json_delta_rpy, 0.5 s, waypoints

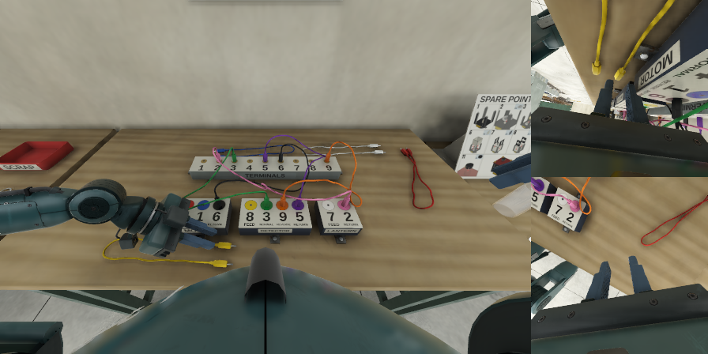R 326 -414 216, 27 23 -94, 66 -75 0, 30. L 292 128 46, 3 -69 -72, 100 3 1, 21. Base. Head 0 46. Camera 111 0 432, 70 0 -72, 0 -100 0

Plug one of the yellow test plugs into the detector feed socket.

{"right": {"position": {"x": -0.2, "y": 0.1, "z": 0.4}}, "left": {"position": {"x": 0.8, "y": -24.7, "z": -34.2}, "rotation": {"roll": 0.1, "pitch": -0.3, "yaw": 0.8}}, "base": {"forward": 0.1, "left": -0.1, "turn_left": 0.0}, "head": {"pan": 0.1, "tilt": -0.1}}
